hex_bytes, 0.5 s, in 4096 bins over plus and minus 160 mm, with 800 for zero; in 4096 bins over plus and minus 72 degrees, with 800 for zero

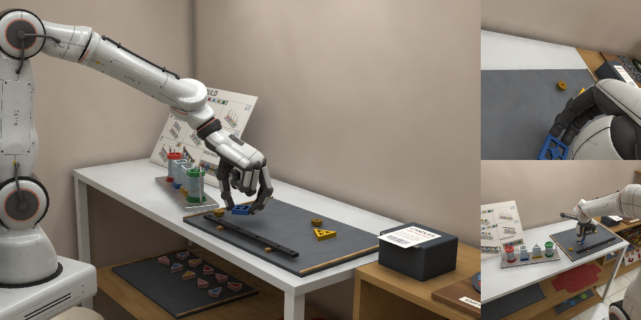R 10 490 1548, -1 100 0, 97 1 -24, 38, tips 21 34 177, 34 93 178, 9 93 178, -14 58 85, -30 58 76. Base. Camera 1350, 0 24 97, 100 0 0

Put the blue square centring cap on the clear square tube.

9F561B3B1803801767D468008008008008008008008008007FA8057EF7FD8017F3800800800
